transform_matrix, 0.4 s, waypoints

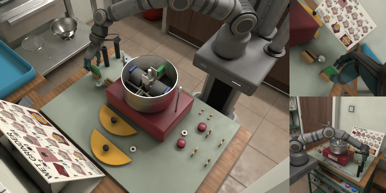R 483 -412 80, -1 0 -100, 100 0 -1, 25, tips 12 20 104, 20 58 106, 6 58 106. Base. Camera 883 211 828, -45 -38 -81, -64 76 0
matrix: 0.004 1.000 -0.008 0.483 1.000 -0.004 -0.001 -0.412 -0.001 -0.008 -1.000 0.080; gripper: 0.025; thumb: 0.012 0.020 0.104; index: 0.020 0.058 0.106; middle: 0.006 0.058 0.106
base: 0.000 0.000 0.000

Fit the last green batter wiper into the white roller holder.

matrix: 0.004 1.000 -0.008 0.483 1.000 -0.004 -0.001 -0.412 -0.001 -0.008 -1.000 0.068; thumb: 0.013 0.020 0.105; middle: 0.006 0.057 0.106
